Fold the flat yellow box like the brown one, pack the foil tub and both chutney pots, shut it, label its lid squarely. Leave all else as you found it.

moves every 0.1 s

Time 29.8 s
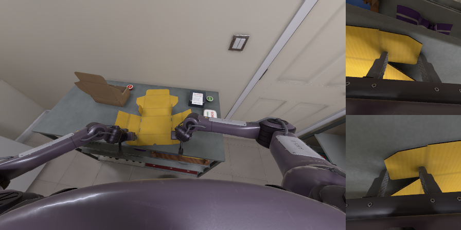C555 R510680330494594534400495497057e588594294 L434680328504594534400506496056e379585255 E499555

R495498500 L505498500
R495495500 L505495500
R495490499 L506490500
R495486498 L507486499
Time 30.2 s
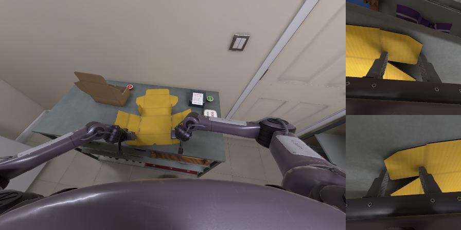C555 R510678330494594534400495497057e588594294 L434678327504594534400506496057e379585254 E499555

R493484497 L509484499
R491483498 L511483499
R488482498 L514483499
R488483498500500504500 L513484499500501497500
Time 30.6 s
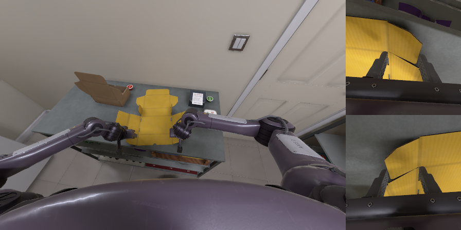C555 R508672330494594534400495497057e586593295 L435672328503594534400505496057e379584255 E499555

R500487498500499510500 L502488499501500490500
R514494499499499517500 L488494499501500483500
R522504499499500519500e554488469 L480503498501500481500
R520512499500500520500 L482511498501500481500
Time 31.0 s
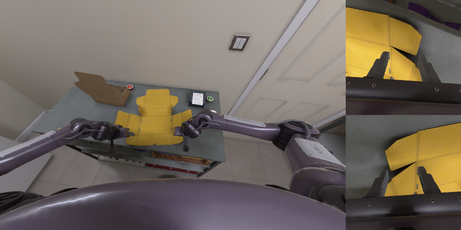C555 R512670330476591533403476497055e602590287 L432670327522591535403525496055e374576248 E499555

R511515500500500520500 L490516499501500481500
R503514500500500518500 L498515500501500483500
R494509500500500511500 L507509500501501490500
R488503499 L513503500
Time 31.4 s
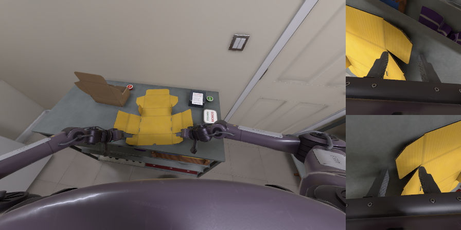C555 R514676330455583532411454497055e610590278 L430676327542583536411546497055e374576246 E499555

R486500499 L514500499500500499500e502504506
R489499499 L513499499
R492497499 L511496499
R493493499 L509493499500500500500
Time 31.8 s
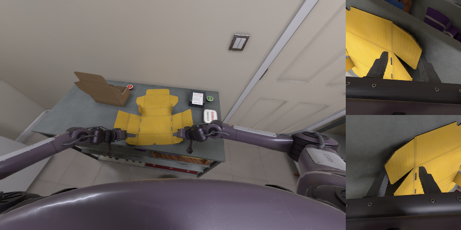C555 R509675330456584533411454498056e607592280 L435675328543583536412547497056e374576247 E499555

R491487498 L510488499
R490483499e497496507 L512484499
R487481499e494496510 L515481499
R484481498501500501489e492499509 L517481500500500500490
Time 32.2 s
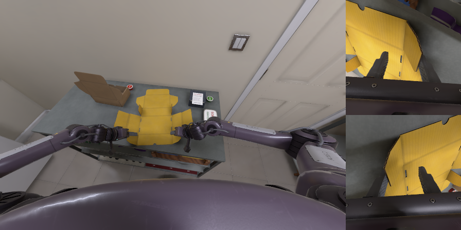C555 R504669330455583532412453497056e606591282 L439669328543583536412547497055e374575247 E499555

R486488498 L515487500
R490494499500500500479 L512494499500500500480
R487497499 L515498499
R480499499 L521499500
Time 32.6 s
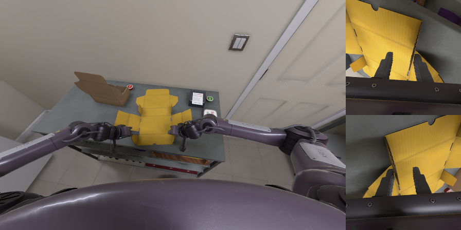C555 R498665330455583533412453497035e602592285 L446666328543583535412547497035e375576248 E499555

R476503498 L525502500
R477507498 L525506500
R480511498e481508508 L523510500
R483514499e483507507 L519513499
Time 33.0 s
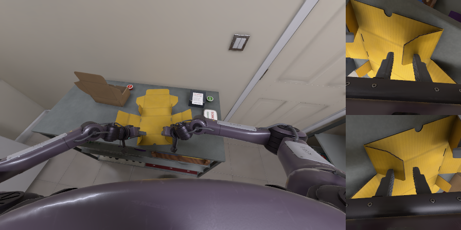C555 R488669329455583533412453497035e594596289 L456668328543583535412547497035e378583252 E499555

R488514499 L514514499
R493513498 L509514499
R497511498 L505511499
R499509498 L503509498
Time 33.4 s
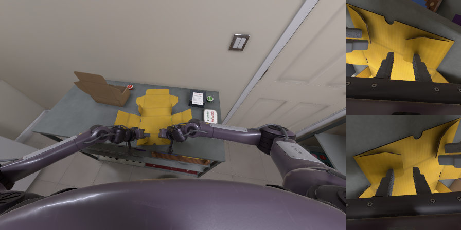C555 R484674329455583533412453497035e589599289 L460674328543583536412547497035e381588253 E499555

R500505499
R502500499 L500500499
R507487499500500498500 L494487498500500502500
R514473499500500496500 L487473498500500503500
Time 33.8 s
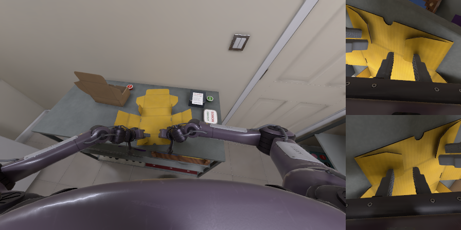C555 R485673329456584533411454497034e590598289 L459673328542584536411546497035e380587253 E499555

R522468500500500496500e514483504 L480468498500500504500
R525472499500500496500 L478472498500500505500
R517483500 L486483499
hold
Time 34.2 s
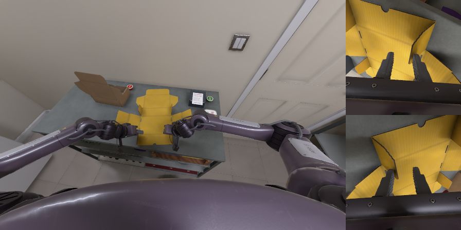C555 R493662329460586533409459497035e596593290 L451662328537586536409540497035e376579251 E499555

hold
hold
hold
hold
